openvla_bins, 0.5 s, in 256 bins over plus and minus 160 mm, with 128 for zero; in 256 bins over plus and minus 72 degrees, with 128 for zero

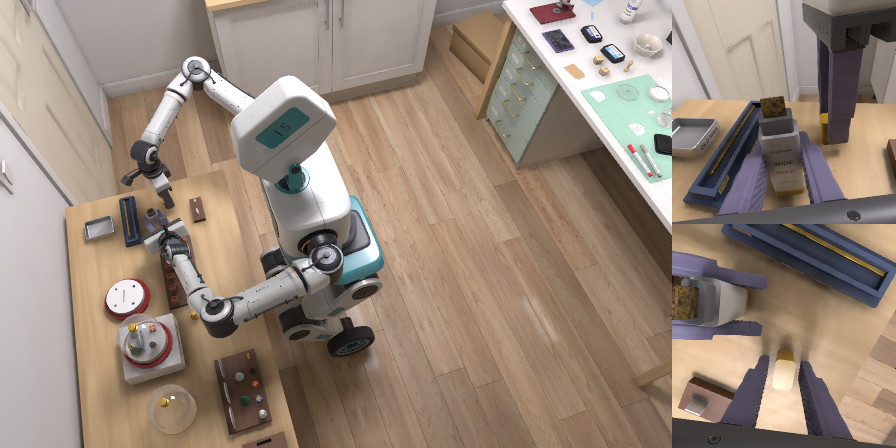R -573 -81 1787, -1 51 86, -57 -71 41, 36. L -603 -22 1738, -53 -43 73, 81 -50 30, 33. Base. Camera 1537, 1 -51 -86

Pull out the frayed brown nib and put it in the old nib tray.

127 98 64 128 128 128 56 128 128 128 128 128 128 46 128 128 128
